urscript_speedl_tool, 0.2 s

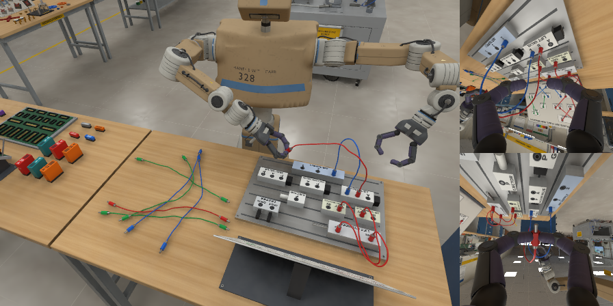R 182 688 739, 77 61 -21, 27 0 96, 6, tips 0 -13 129, 0 10 130. L 489 672 674, -53 83 -20, 59 18 -79, 30, tips 0 24 130, 0 -23 130. Base. Camera 871, -3 68 73, 100 4 0

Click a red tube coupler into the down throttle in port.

speedl(in_tool([0.000, 0.000, 0.000, 0.00, 0.00, 0.00]), a=5) # right
rq_move(255) # right
set_thumb([0.000, 0.000, 0.000]) # right
set_index([0.000, 0.000, 0.000]) # right
speedl(in_tool([-0.143, -0.145, -0.100, -0.01, -0.10, -0.53]), a=5) # left
rq_move(194) # left
set_thumb([0.000, 0.000, 0.000]) # left
set_index([0.000, 0.000, 0.000]) # left
set_base([0.000, 0.000, 0.00])
